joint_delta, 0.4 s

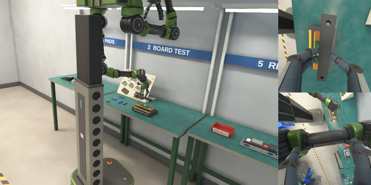R joints -2 77 129 -1 113 1, 266 -213 1619, 0 0 -100, 100 0 0, 126, tips 0 -75 146, 12 74 147, -12 74 147. L joints -38 -3 95 -32 -68 -124, 430 15 935, -2 0 -100, 98 22 -2, 25, tips 0 21 144, 12 -21 146, -12 -21 146. Torso joints 823. Base. Camera -720 -1320 1572, 60 73 -32, 79 -61 6

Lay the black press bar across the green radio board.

R500500500500499500500 L457530448489496546485t500485495i500513496m500513496 B500500500
